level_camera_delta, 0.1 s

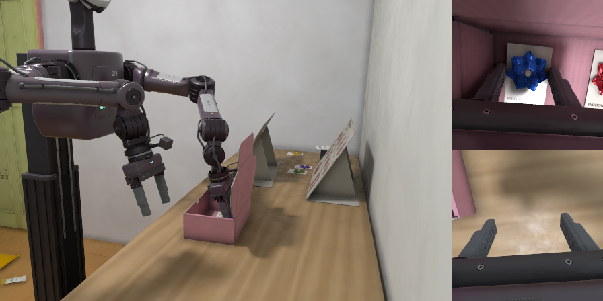R -171 352 900, 29 95 -10, -34 0 -94, 85. L 21 483 1161, 27 96 0, -27 7 -96, 57. Base. Camera 503, 0 23 97, 100 -2 0

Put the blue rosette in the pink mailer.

L499500499500500500511 B500500500
